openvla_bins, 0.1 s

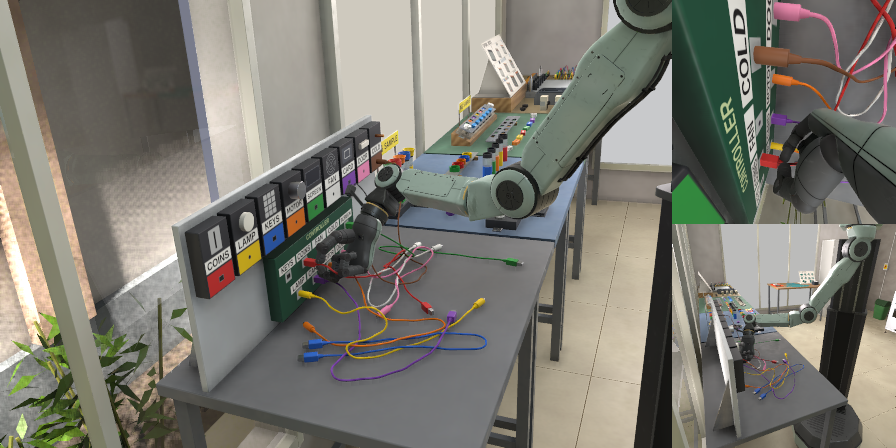R -40 94 1384, -81 33 -49, 19 93 32, 0, tips 21 44 129, 27 64 130, 8 54 75, -14 52 67. Base. Camera 1550, -8 -93 -36

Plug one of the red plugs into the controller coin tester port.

129 129 127 128 128 128 1 128 127 129 127 129 129 128 128 128 128 128 128 128 128 128
